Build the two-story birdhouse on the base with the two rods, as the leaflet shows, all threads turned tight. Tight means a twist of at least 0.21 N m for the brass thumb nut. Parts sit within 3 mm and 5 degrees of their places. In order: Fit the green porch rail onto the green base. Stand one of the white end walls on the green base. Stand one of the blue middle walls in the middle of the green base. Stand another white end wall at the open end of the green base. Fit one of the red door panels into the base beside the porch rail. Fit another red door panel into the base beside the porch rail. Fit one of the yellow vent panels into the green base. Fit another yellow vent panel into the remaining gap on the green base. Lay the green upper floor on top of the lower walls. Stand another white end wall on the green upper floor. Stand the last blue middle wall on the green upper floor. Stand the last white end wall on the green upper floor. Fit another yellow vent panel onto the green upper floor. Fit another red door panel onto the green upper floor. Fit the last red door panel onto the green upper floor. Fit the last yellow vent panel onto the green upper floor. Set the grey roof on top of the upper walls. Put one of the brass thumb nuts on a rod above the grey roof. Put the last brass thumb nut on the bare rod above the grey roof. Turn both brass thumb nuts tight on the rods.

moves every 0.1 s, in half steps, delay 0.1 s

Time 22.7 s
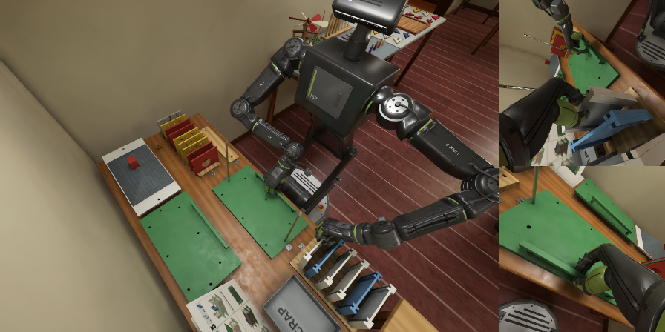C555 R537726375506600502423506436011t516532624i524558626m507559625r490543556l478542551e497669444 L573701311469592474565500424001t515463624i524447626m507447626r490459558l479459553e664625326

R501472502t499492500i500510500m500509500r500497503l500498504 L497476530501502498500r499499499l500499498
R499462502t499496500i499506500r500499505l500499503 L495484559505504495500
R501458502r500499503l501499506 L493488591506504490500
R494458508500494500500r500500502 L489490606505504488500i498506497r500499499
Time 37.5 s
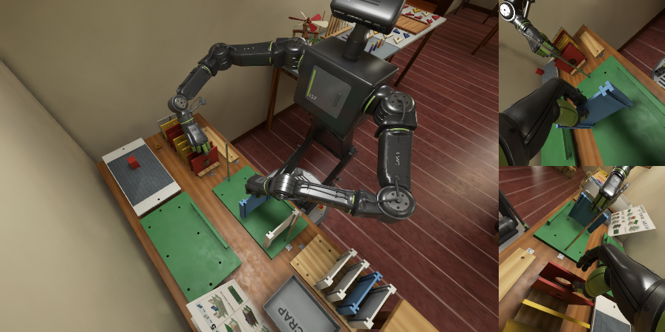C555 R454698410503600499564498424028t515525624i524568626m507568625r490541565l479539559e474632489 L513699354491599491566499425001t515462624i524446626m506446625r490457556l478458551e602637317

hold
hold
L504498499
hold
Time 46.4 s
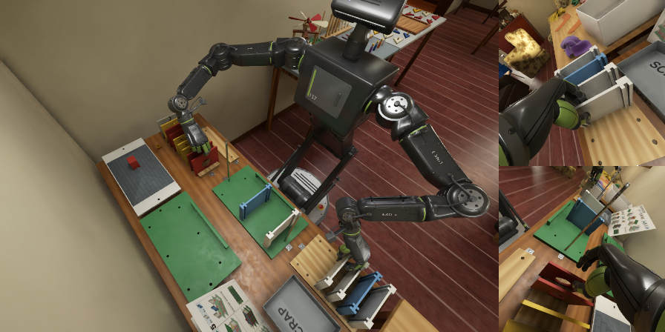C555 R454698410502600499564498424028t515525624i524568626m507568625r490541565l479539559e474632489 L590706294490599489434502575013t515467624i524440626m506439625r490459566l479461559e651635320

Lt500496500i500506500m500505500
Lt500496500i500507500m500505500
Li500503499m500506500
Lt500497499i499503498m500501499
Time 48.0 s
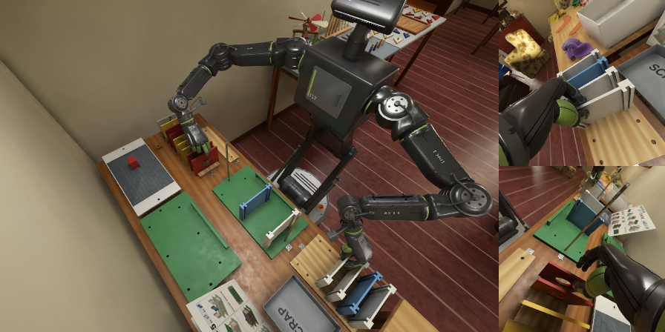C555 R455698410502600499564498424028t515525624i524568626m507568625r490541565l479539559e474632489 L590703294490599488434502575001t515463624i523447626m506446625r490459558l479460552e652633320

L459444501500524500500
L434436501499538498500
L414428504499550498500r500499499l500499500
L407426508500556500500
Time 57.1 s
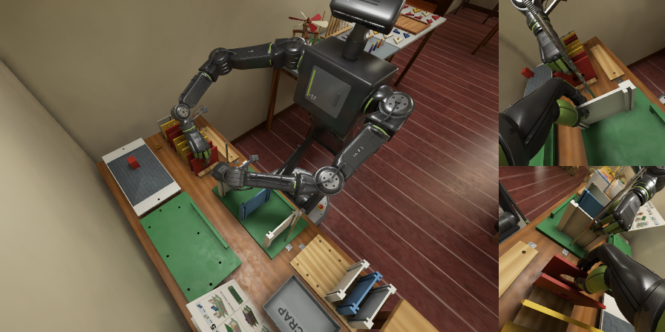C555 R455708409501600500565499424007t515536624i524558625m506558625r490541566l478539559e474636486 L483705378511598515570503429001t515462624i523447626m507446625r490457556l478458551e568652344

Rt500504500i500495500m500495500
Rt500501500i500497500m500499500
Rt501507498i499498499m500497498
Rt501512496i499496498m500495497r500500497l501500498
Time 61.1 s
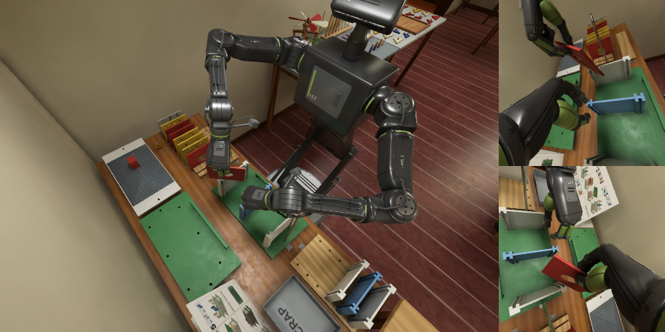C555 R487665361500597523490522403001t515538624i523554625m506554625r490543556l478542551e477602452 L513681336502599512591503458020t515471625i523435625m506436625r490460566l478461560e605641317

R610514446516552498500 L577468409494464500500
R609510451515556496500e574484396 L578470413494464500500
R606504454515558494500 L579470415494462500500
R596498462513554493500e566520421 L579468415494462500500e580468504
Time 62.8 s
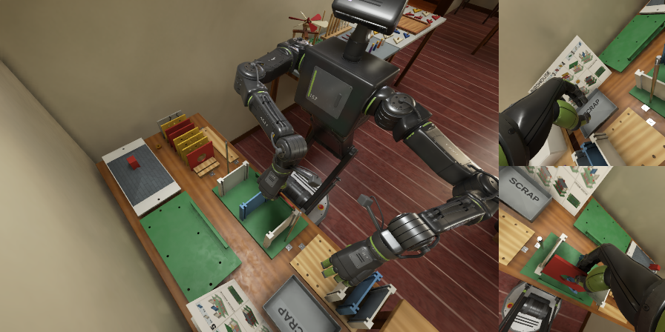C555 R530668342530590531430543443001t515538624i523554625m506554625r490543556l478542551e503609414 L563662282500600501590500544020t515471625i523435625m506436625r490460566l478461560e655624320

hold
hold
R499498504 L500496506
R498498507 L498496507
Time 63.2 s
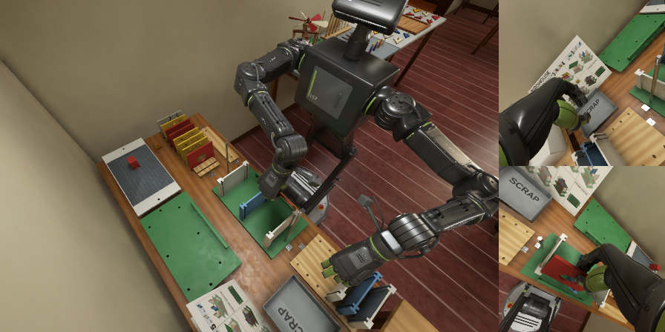C555 R530668342530590531430543442001t515538624i524554625m507555626r490543556l478542551e503609414 L563662282500600501590500543020t515471625i523435625m506436625r490460566l478461560e655624320

L498496507
hold
hold
R501498504
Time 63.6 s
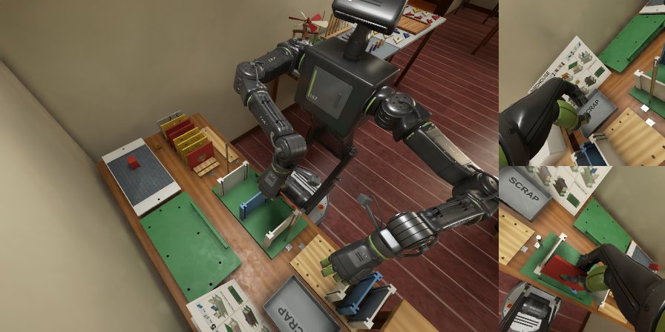C555 R530668342530590531430543442001t515538624i524554625m507555626r490543556l478542551e502609414 L562662282500600501590500543020t515471625i523435625m506436625r490460566l478461560e654624320

R502506508502500499500
R503512512e499522496
R503514512502500499500e499526496
R503512510e501520496
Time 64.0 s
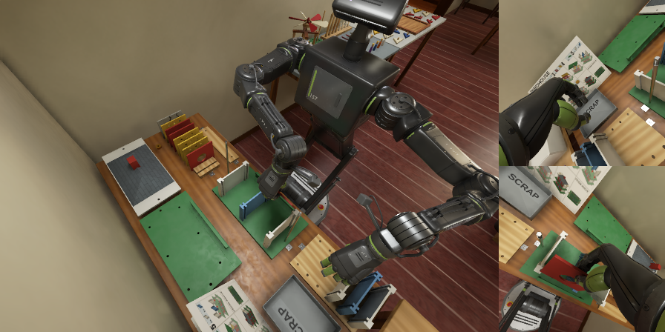C555 R530670343530590532431544443001t515538624i524554625m507555626r490543556l478542551e502610414 L563662282500600501590500543020t515471625i523435625m506436625r490460566l478461560e654623320

R502506506502500501500e507512494
hold
R501498504500500500500
hold
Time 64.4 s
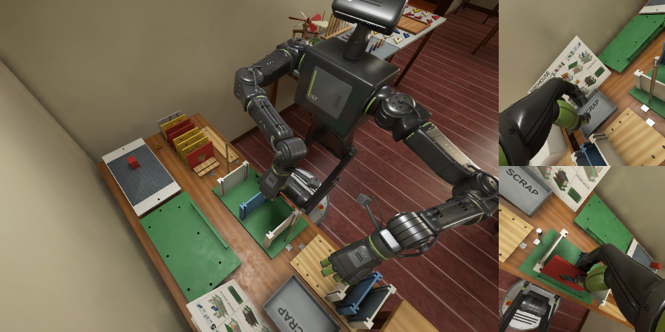C555 R531672344529589534430544444001t515538624i524554625m507555626r490543556l478542551e502613414 L563662282500600501590500543020t515471625i523435625m506436625r490460566l478461560e654624320

hold
hold
hold
R503504503
R507510504501502502500
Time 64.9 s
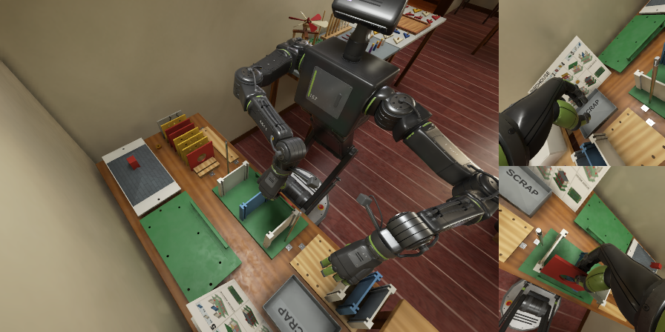C555 R530672344530589533430544443001t515538624i524554625m507555626r490543556l478542551e502613414 L562662282500600501590500543020t515471625i523435625m506436625r490460566l478461560e654624320

R505510505
R501508504502502501500t502515495i499494498m499492496e507518494
R498504501502504501500e510520491
R498504499501504502500e510518491
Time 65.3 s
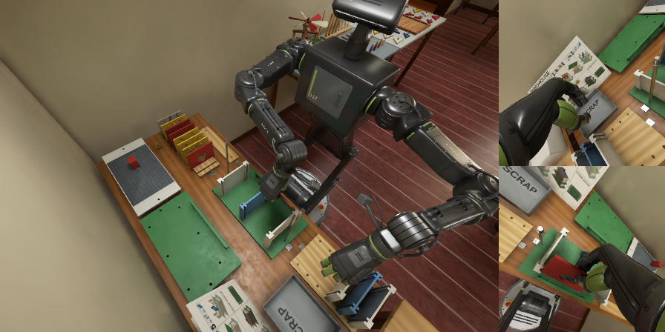C555 R531674344529589534429544445001t515538624i524555625m506555626r490543556l478542551e502615413 L563662282500600501590500543020t515471625i523435625m506436625r490460566l478461560e654623320

R501502498501504502500
R507498496
R504498501498502499500
R500500506495502497500
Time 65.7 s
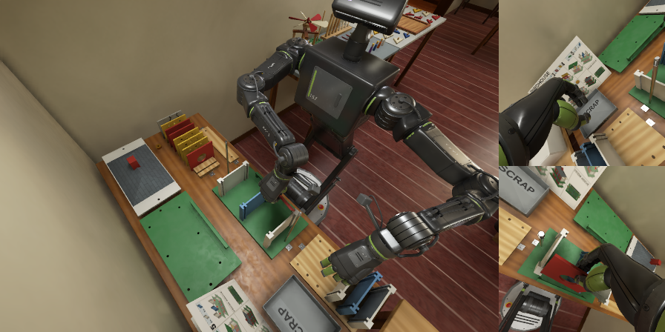C555 R532675343529589534427544447001t515539624i524555625m506555626r490543556l478542551e504617412 L562662282500600501590500543020t515471625i523435625m506436625r490460566l478461560e654624320

R494502510495502495500
R494502510493498496500
R494500508493496498500
R498500507494494500500
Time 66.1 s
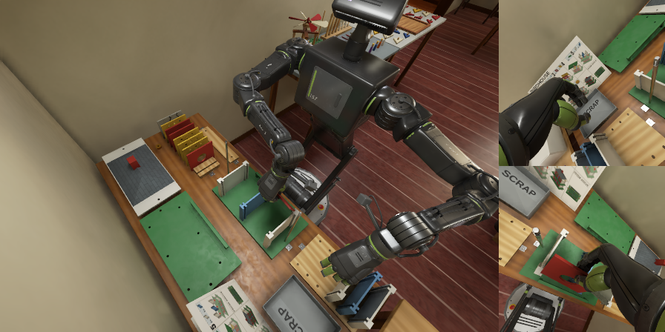C555 R531676344532590530429543445001t515539624i524555625m506555626r490543556l478542551e501619414 L562662282500600501590500543020t515471625i523435625m506436625r490460566l478461560e654624320

R504496509491496504500 L501498502
R508492514490498511500
R507492511492498508500
R502496506497500503500
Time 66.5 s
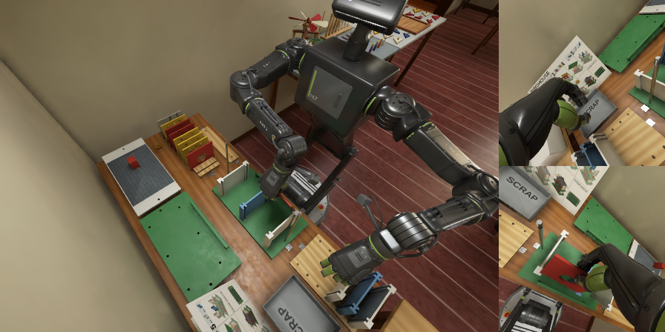C555 R531676345527593525428537441001t515539624i524555625m506555626r490543556l478542551e498618417 L562662282500600501590500543020t515471625i523435625m506436625r490460566l478461560e654624320

hold
hold
R509496510494500508500
R518494520488500516500e497498503
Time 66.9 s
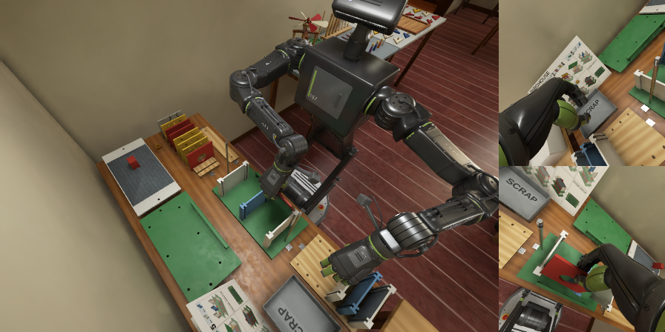C555 R531676345526594524428535441001t515539624i524555625m506555626r490543556l478542551e498618417 L562662282500600501590500543020t515471625i523435625m506436625r490460566l478461560e654624320

R523492525483500521500e497506503
R525494524481502522500e500506500
R525498522482502519500
R522504519486500518500e508508492
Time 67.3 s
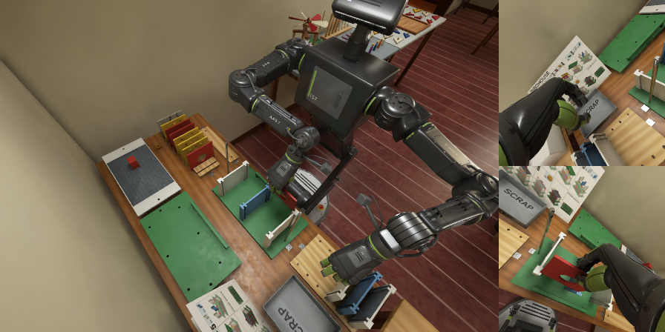C555 R536675349511599511423516438001t515539624i524555625m506555626r490543556l478542551e497618418 L562662282500600501590500543020t515471625i523435625m506436625r490460566l478461560e654624320

R517516518490500515500e508530492 Le496500499
R515528517489500513500e511550493
R509546512e508570500
R504564507499500502500e511582503
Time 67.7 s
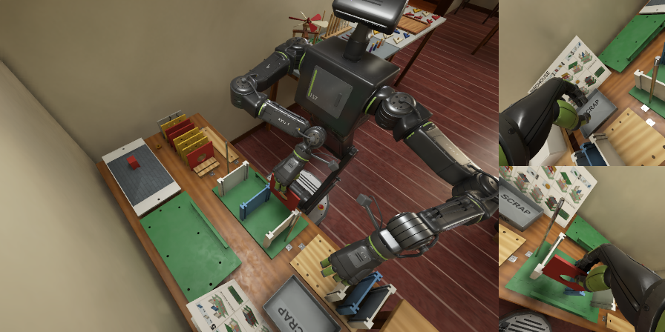C555 R539678352501600503423503437001t515539624i524555625m506555626r490543556l478542551e498623417 L562662282500600501590500543020t515471625i523435625m506436625r490460566l478461560e654624320

R499570504e513586509
R499570502e513574511
R499568502e516572514
R499562504e519570516
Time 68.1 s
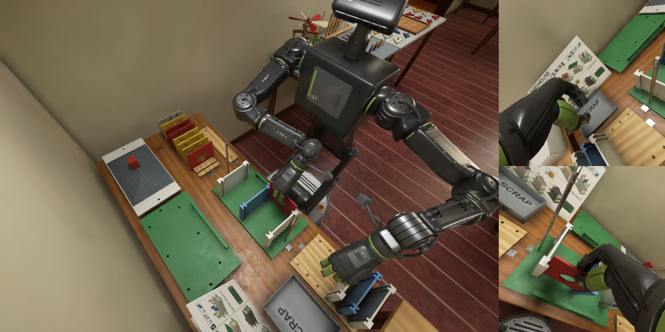C555 R539695352500600503423502437001t515538625i524554625m506555626r490543556l478542551e500641419 L562662282500600501590500543020t515471625i523435625m506436625r490460566l478461560e654624320

R501546504498500501500e516554514
R501528502e513534509
R501514502e509518504
R501508502
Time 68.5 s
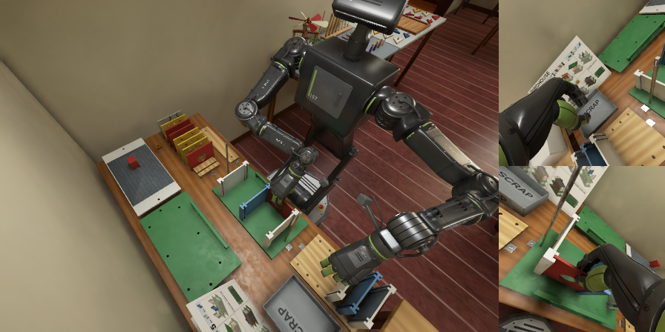C555 R539704352500600502423501437001t515538625i524554625m506555626r490543556l478542551e503652422 L562662282500600501590500543020t515471625i523435625m506436625r490460566l478461560e654624320

hold
Rt503515495i498493498
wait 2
Rt501508498i499497499m500496499
R499498504t500501500i501500500m500500501
R499496504t500498500i500503500m500502500
R501494502t500496499i500504499m500504499
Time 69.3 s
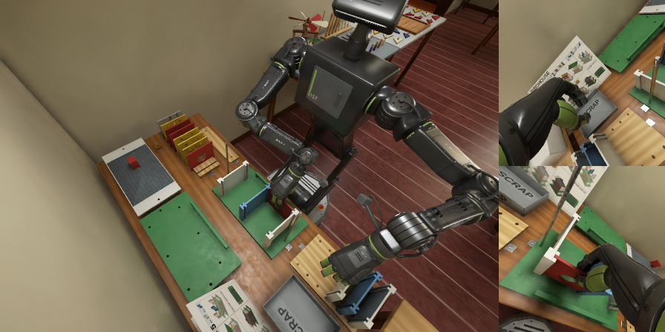C555 R539705352500600502423501437002t515538625i523554626m507555626r490543556l478542551e503653423 L562662282500600501590500543020t515471625i523435625m506436625r490460566l478461560e654624320

R501480502t500493499i500509500m500508499r500499502l500499501
R501466504i500507500r500497503l501497503
R501458504t500497500i500504500m500504500r500498506l500499504
R497458503500498500500r500499504l501499503
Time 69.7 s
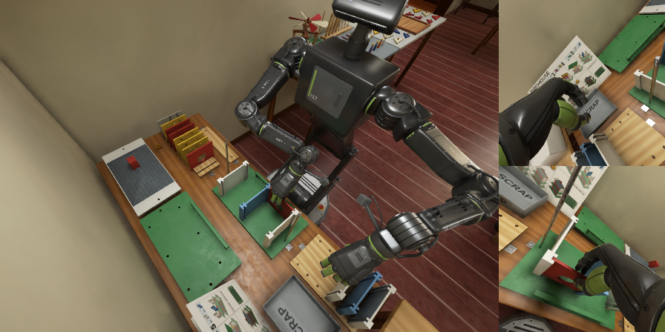C555 R539702352500600502423501437014t515532624i524561625m507561625r490542557l478541551e503652422 L562662282500600501590500543020t515471625i523435625m506436625r490460566l478461560e654624320

R486464502500490500500r500500503l501499506
R468468504500478500500r500500502
R440468509502458499500r500500502e434462548
R415462514501440498500r500500502e415452576
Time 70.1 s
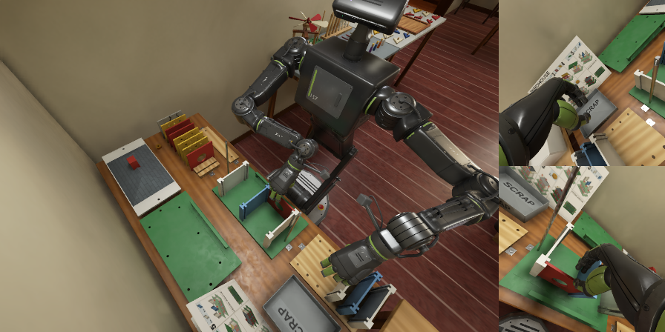C555 R536694352500600502428501431017t515530624i524563625m507563625r490540562l479539558e498648424 L563662282500600501590500543020t515471625i523435625m506436625r490460566l478461560e654624320

R402460522499434498500r500500502e415454595
R402462528498434499500r500500502e428460602
R405468531497438497500r500500502
R405474533499444496500
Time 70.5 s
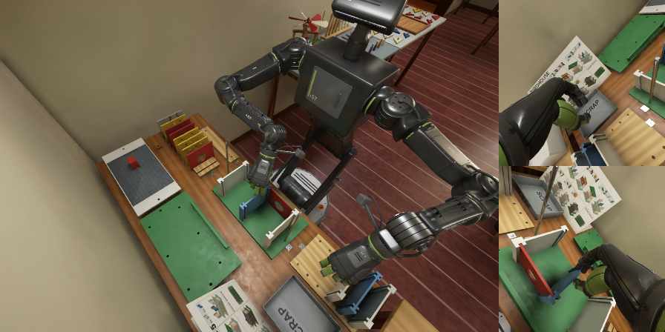C555 R516686356500600503467503406017t515531624i524563625m507563625r490540565l479539559e481638443 L562662282500600501590500543020t515471625i523435625m506436625r490460566l478461560e654624320

R403482534498454499500
R402490536496460501500
R406502550498464501500
R411510561498466501500
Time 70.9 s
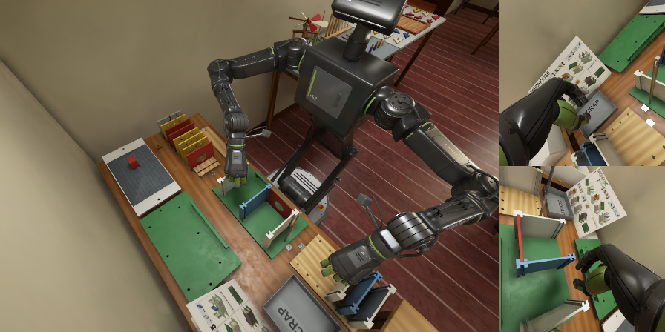C555 R498683362500600502499502400017t515531624i524563625m507563625r490540566l479539559e474634461 L562662282500600501590500543020t515471625i523435625m506436625r490460566l478461560e654624320

R416516574498468501500
R421518583500468500500
R426520590500468500500
R429520593500468500500e504506555
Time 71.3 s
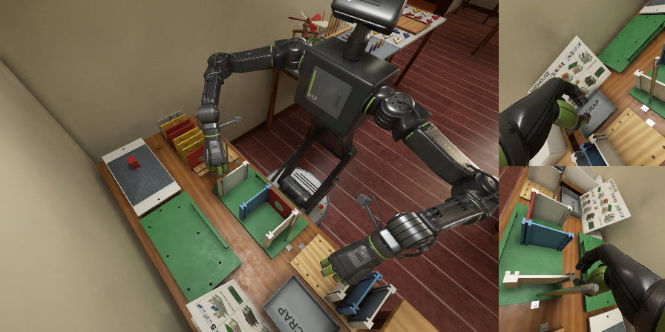C555 R476686378501600501527500404017t515531624i524563625m507563625r490540566l479539559e473635476 L562662282500600501590500543020t515471625i523435625m506436625r490460566l478461560e654624320

R428522597500468500500e503502545
R430524597499468498500
R436524593499470498500
R440524588500472500500
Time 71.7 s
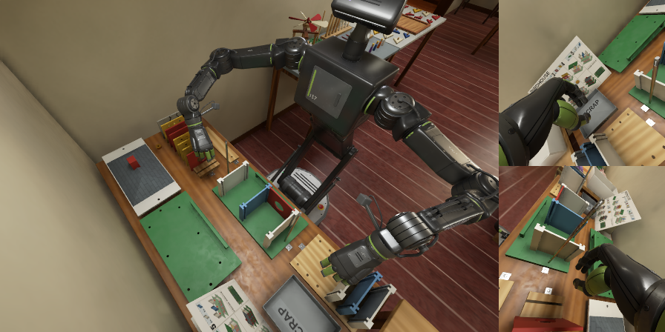C555 R461691398502600500548499412017t515531624i524563625m507563625r490540566l479539559e474637488 L562662282500600501590500543020t515471625i523435625m506436625r490460566l478461560e654624320

R451522575500476500500
R463518557500482500500
R479512537501488502500
R489508521
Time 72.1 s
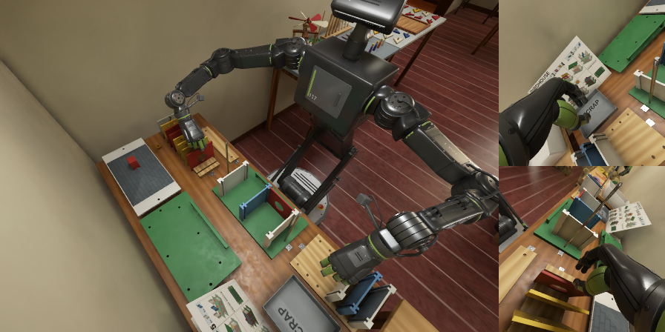C555 R450696414503600499563498422017t515531624i524563625m507563625r490540566l479539559e475639491 L562662283500600501590500543020t515471625i523435625m506436625r490460566l478461560e654624320

R494504510500498500500
R497502505
hold
hold
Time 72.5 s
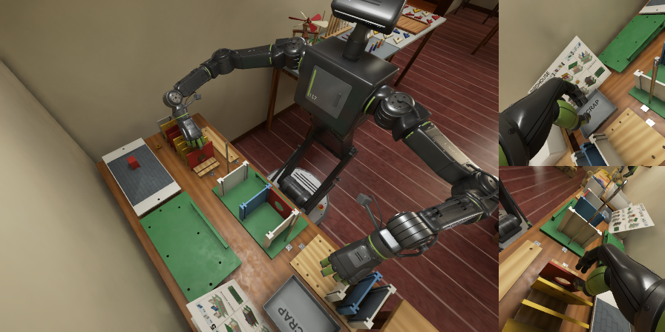C555 R448698417502600499565498424017t515531624i524563625m507563625r490540566l479539559e475639491 L562662282500600501590500543020t515471625i523435625m506436625r490460566l478461560e654624320

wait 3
R502498499
hold
hold
R502498501
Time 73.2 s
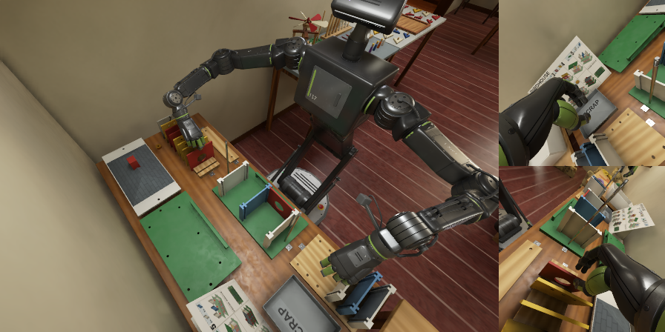C555 R448698417502600499565498424017t515531624i524563625m507563625r490540566l479539559e475639491 L562662282500600501590500543020t515471625i523435625m506436625r490460566l478461560e654624320

hold
R501500502
R502514501
R502528501
R503540503e499510488
R501542504501498502500
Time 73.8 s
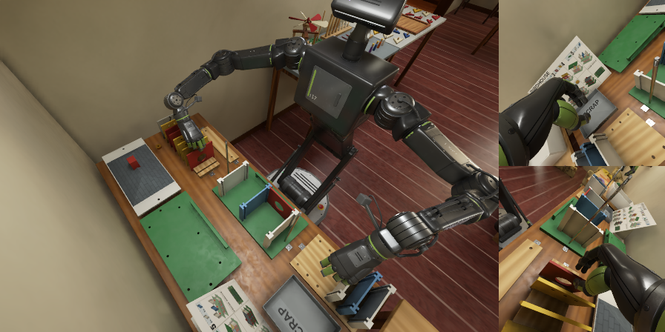C555 R448701417502600500565498424017t515531624i524563625m507563625r490540566l479539559e476641490 L562662282500600501590500543020t515471625i523435625m506436625r490460566l478461560e654624320

R501530502
R501514502500500500500
hold
R502500501
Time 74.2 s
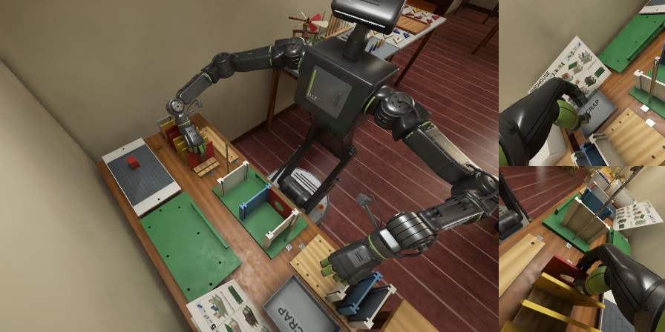C555 R448708417502600500565499424017t515531624i524563625m507563625r490540566l479539559e476642489 L562662282500600501590500543020t515471625i523435625m506436625r490460566l478461560e654624320

hold
hold
Rt500505500i500496500m500495500
hold
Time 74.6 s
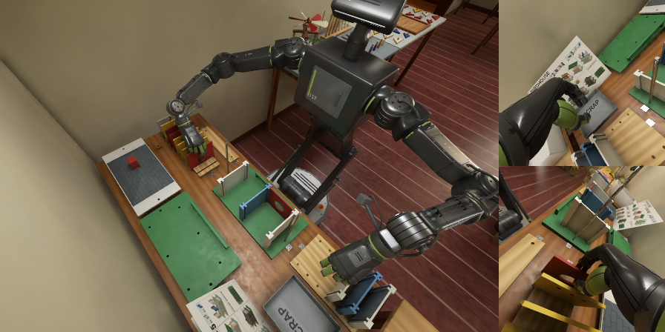C555 R448708417502600500565499424017t515531624i524563625m507563625r490540566l479539559e476643488 L562662282500600501590500543020t515471625i523435625m506436625r490460566l478461560e654624320

Ri500495500m500495500
Rt500504500i500495500m500495500
Rt500504500i500495500m500495500
Rt500504500i500495500m500494500
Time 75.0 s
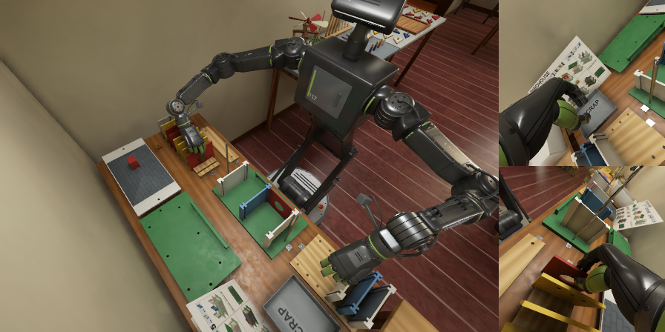C555 R448708417502600500565499424005t515536624i524556625m507556626r490540566l479539559e476643488 L562662282500600501590500543020t515471625i523435625m506436625r490460566l478461560e654624320

Rt500499500i500495500m500499500
Rt500506498i499498499m499497498r500500499
Rt501512496i499497498m499496497r500500497l500501498
Rt502517494i498496497m499494496l501500497
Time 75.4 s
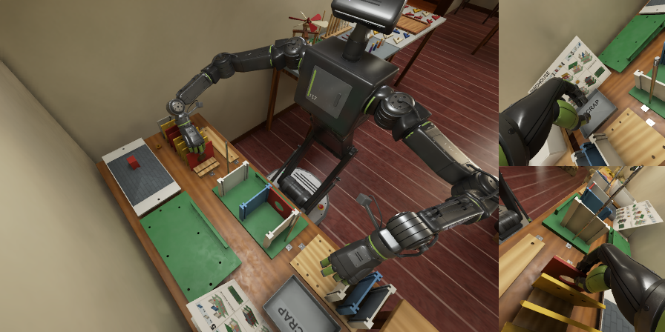C555 R448708417502600500565499424003t515536625i524554626m506554625r490540566l479539559e476642488 L562662282500600501590500543020t515471625i523435625m506436625r490460566l478461560e654624320

Ri498494498r500500497l501500497
Ri498493498m500493497r500500497l501500497
Rt501513495r500500497
Ri499493497r500500497l500500498
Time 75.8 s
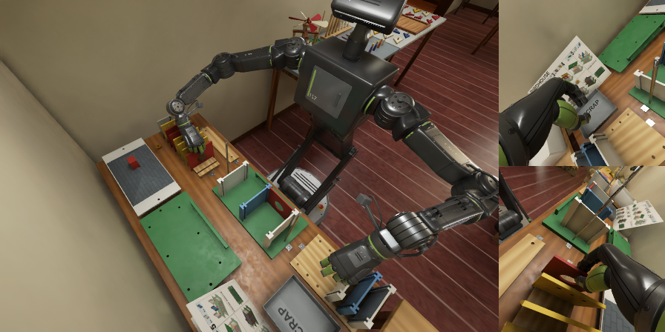C555 R448708417502600500565499424001t515538624i523554626m506555625r490540562l479539555e476643488 L562662282500600501590500543020t515471625i523435625m506436625r490460566l478461560e654624320

Rr500500497l500500498
R501494502
R501482502r500501498l500501498
R501464502
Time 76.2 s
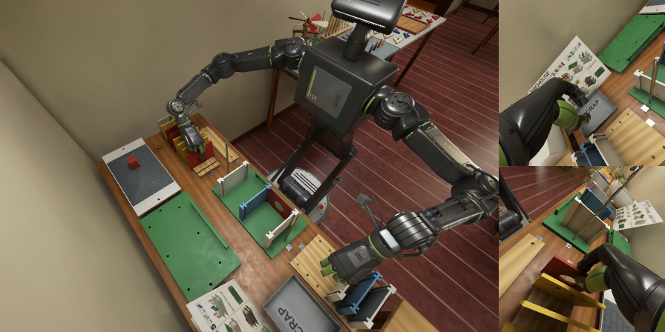C555 R448707417502600500565499424001t515538624i524554625m507554625r490540559l479539553e476642488 L562662282500600501590500543020t515471625i523435625m506436625r490460566l478461560e654624320

R502450501
R503442503r499501499l500501499
R505448503500502500500
R512454499502504499500
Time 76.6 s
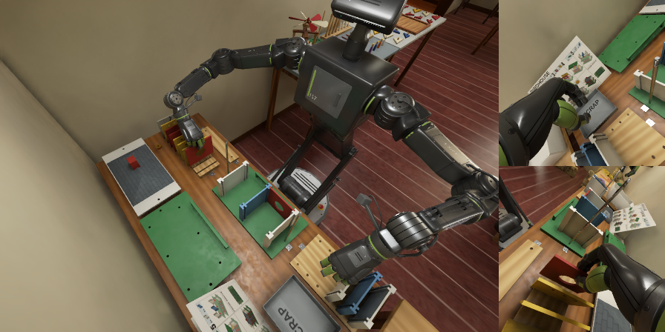C555 R448697417502600500565499424001t515538624i524554625m507554625r490541557l478541552e475639491 L562662282500600501590500543020t515471625i523435625m506436625r490460566l478461560e654624320

R531446494504514501500r500501499l500501499
R555434488505524503500
R572422483507534504500e506462548
R582418481509538504500e502456532
